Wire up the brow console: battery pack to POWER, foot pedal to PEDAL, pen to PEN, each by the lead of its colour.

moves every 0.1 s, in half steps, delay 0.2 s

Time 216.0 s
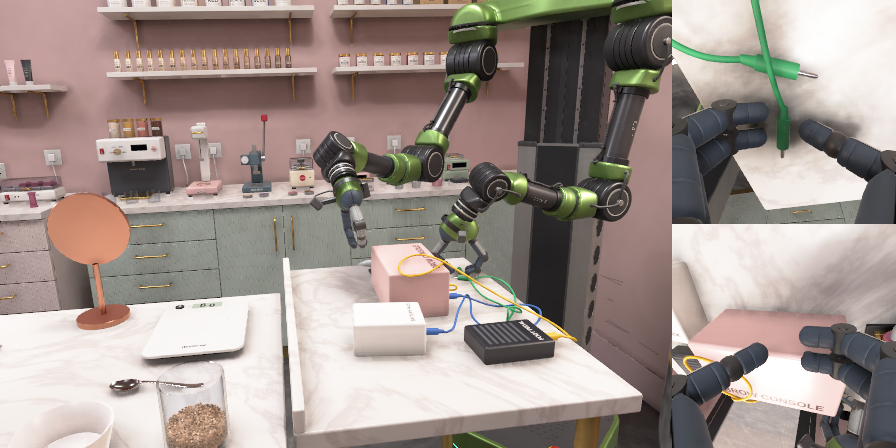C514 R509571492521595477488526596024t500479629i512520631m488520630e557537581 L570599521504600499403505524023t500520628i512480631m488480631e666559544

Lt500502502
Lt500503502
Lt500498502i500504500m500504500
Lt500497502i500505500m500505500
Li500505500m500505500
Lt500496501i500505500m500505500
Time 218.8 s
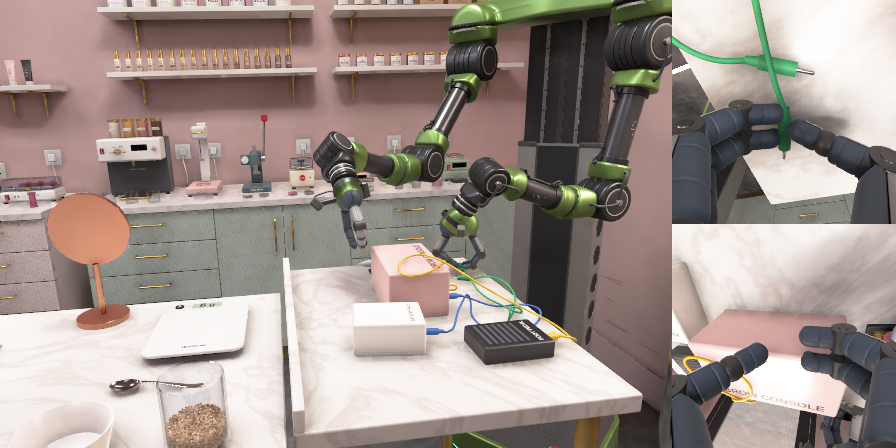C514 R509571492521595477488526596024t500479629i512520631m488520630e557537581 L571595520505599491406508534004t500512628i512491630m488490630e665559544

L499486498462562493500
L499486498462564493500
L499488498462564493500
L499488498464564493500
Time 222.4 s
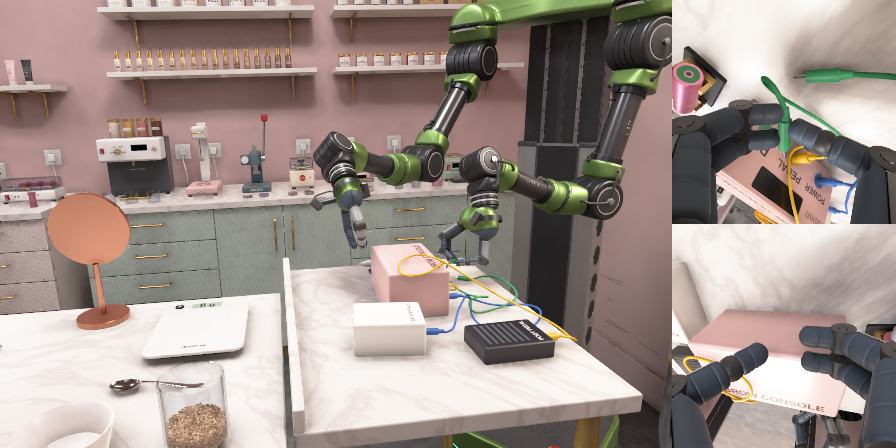C514 R509571492521595477488526596024t500479629i512520631m488520630e557537581 L562588507454589503558532425004t500512628i512491630m488490630e657557542

L492514488484564463500
L492514488484562463500
L491514490486558462500
L491514492486554462500
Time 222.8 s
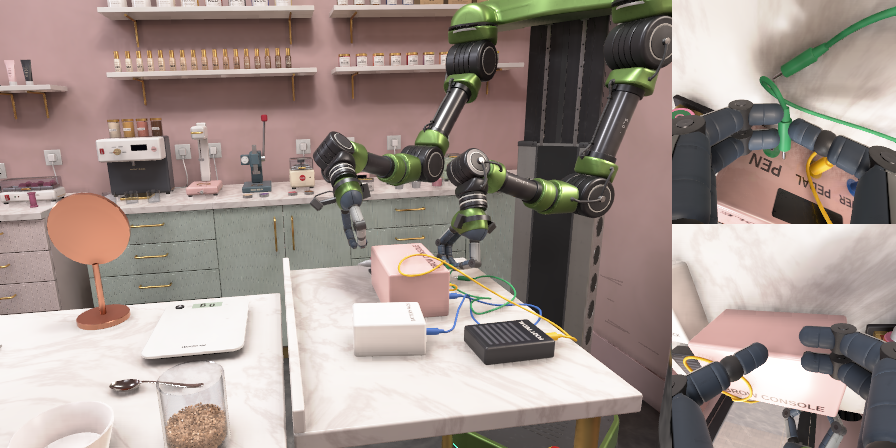C514 R509571492521595477488526596024t500479629i512520631m488520630e557537581 L561591505472596507537517409004t500512628i512491630m488490630e650555541

L494512494489548466500
L496508495491538473500
L499504496495524483500
hold
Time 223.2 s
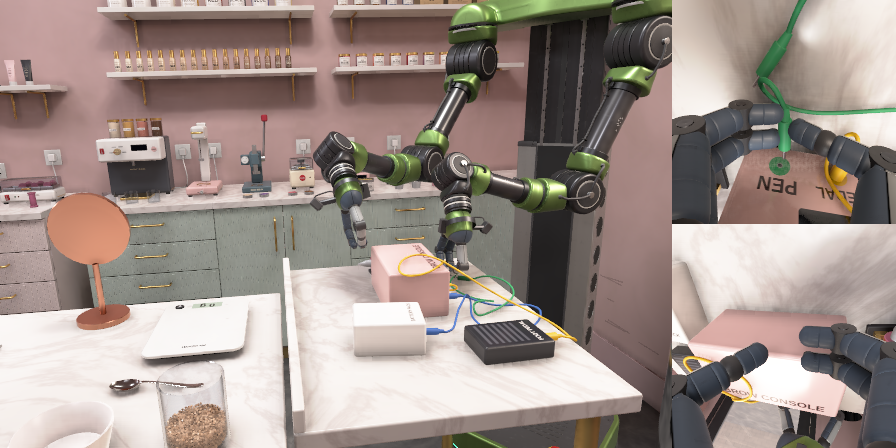C514 R509571492521595477488526596024t500479629i512520631m488520630e557537581 L560593504494600505511506401004t500512628i512491630m488490630e644552540

hold
hold
hold
R504520501 L494500500500502500500
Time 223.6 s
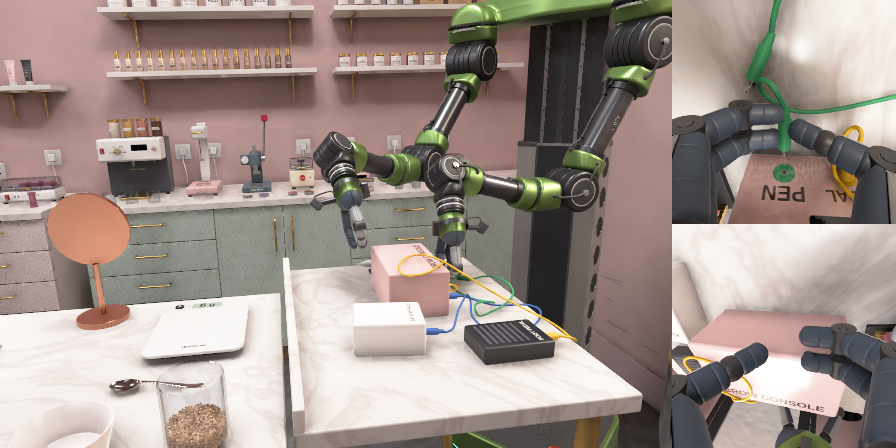C514 R509571492521595477488526596024t500479629i512520631m488520630e557537581 L560594504500600504504504400004t500512628i512491630m488490630e643551540

R507546502 L487500498
R511574503 L482500497
R513588502 L480500498500502500500
R513586502499502503500 L487500498
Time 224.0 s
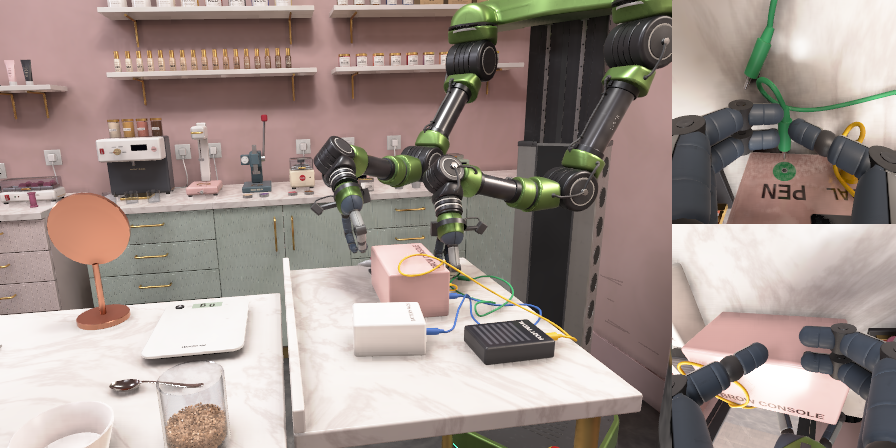C514 R510577492521595477488526596024t500479629i512520631m488520630e558538582 L558594503500600504503504400004t500512628i512491630m488490630e641551540

R511576503
R511566503
R511554503
R511536501
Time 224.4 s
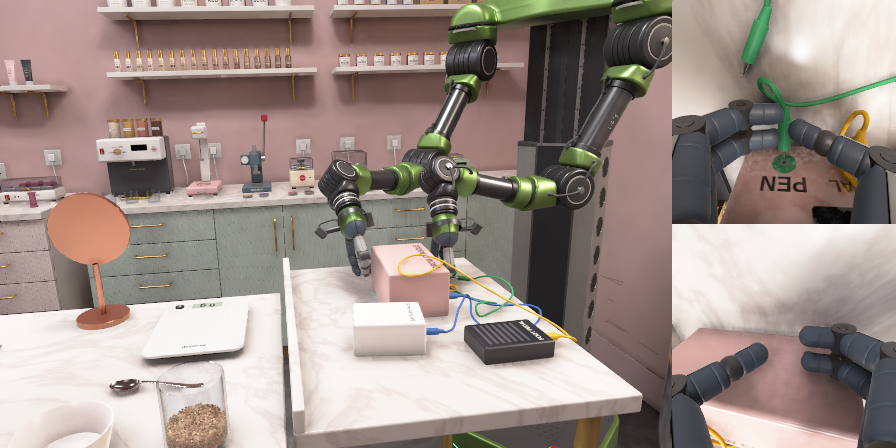C514 R511590492520595476489526596024t500479629i512520631m488520630e560540583 L556594503500600504502504400004t500512628i512491630m488490630e639550539

R509518501
hold
hold
R504498501
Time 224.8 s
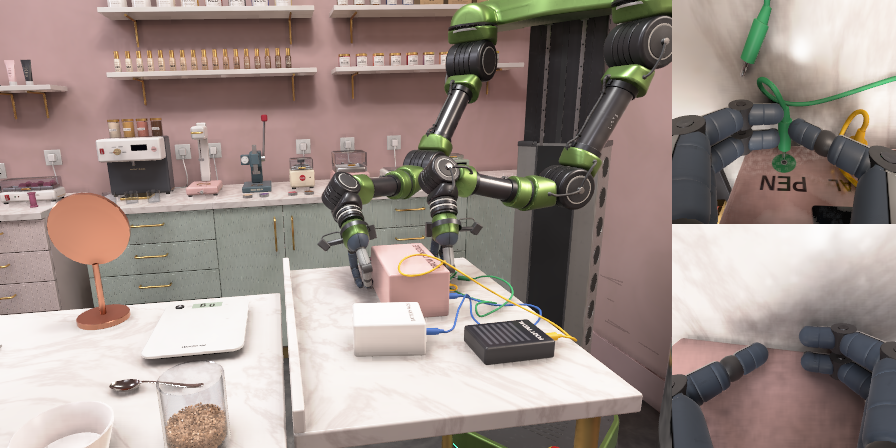C514 R512595492520595476489526596024t500479629i512520631m488520630e561541584 L556594503500600504502504400004t500512628i512491630m488490630e639550539

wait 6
L500498500
L498498501
L496498501
L496498499
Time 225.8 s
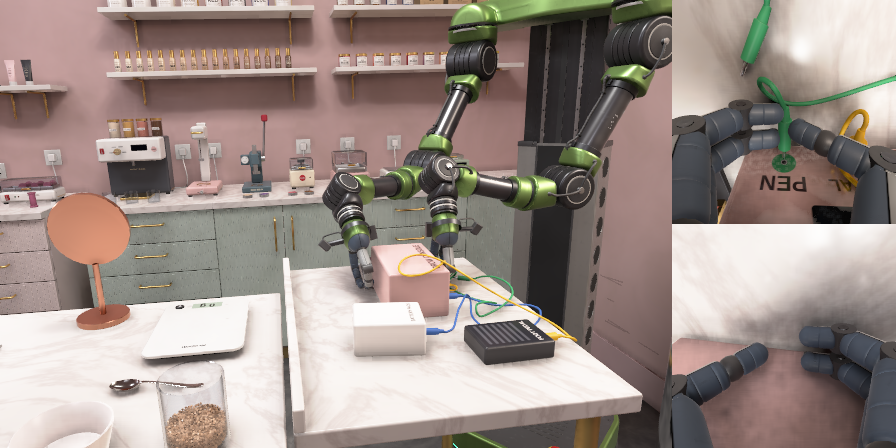C514 R513595492520595476489526596024t500479629i512520631m488520630e561541584 L556594503500600504502504400004t500512628i512491630m488490630e639550539

L494498500
L494498500
hold
hold
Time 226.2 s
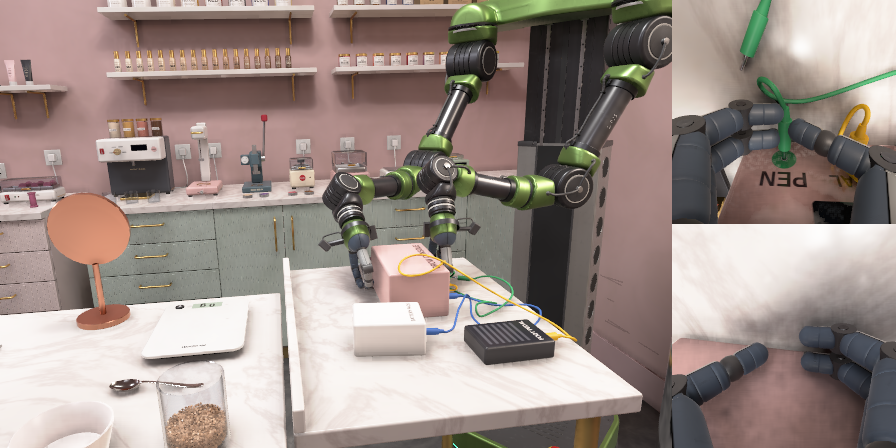C514 R513595492520595476489526596024t500479629i512520631m488520630e561541584 L555594503500600504502504400004t500512628i512491630m488490630e638549539

hold
L498498501
hold
L496498499
R504498501
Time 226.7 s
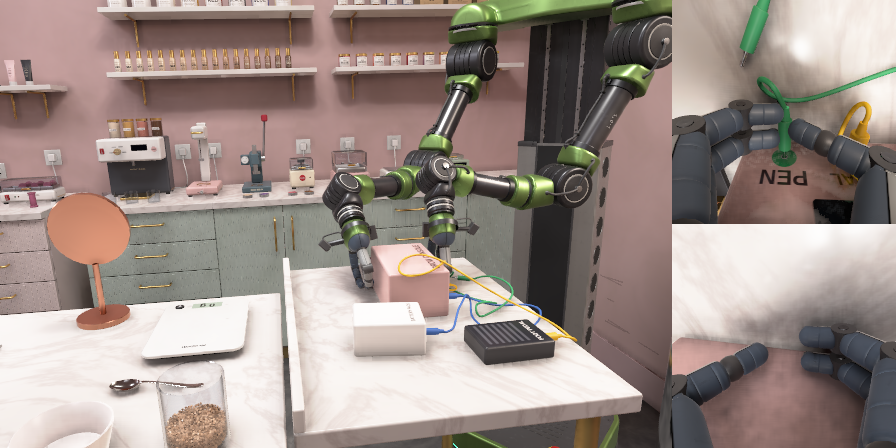C514 R513594492520595476489526596024t500479629i512520631m488520630e561541584 L554594503500600504502504400004t500512628i512491630m488490630e637549539

hold
Rm500500501 L498498501
hold
hold
